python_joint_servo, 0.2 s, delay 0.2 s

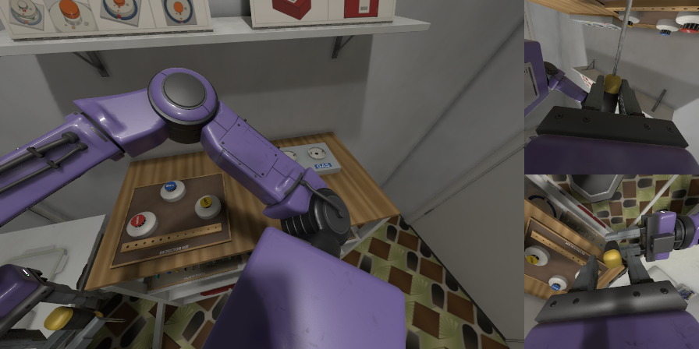R joints 123 6 79 91 -26 -100 112, 396 79 272, 0 0 -100, 0 100 0, 50. L joints 79 74 76 122 14 -47 -103, 396 81 194, 0 -100 -6, 100 0 0, 28. Torso joints 803. Base. Head -62 49. Camera 86 -69 646, 30 -58 -76, -89 -46 0
right.servo_j([2.152, 0.099, 1.380, 1.595, -0.451, -1.748, 1.947])
right.gripper.move(0.050)
left.servo_j([1.384, 1.284, 1.326, 2.126, 0.243, -0.825, -1.793])
left.gripper.move(0.028)
torso.move(0.803)
base.move(0.000, 0.000, 0.000)
head.move(-1.091, 0.856)

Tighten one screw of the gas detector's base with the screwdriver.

right.servo_j([2.070, 0.100, 1.352, 1.645, -0.576, -1.664, 1.951])
left.servo_j([1.384, 1.284, 1.326, 2.127, 0.244, -0.824, -1.794])
left.gripper.move(0.000)
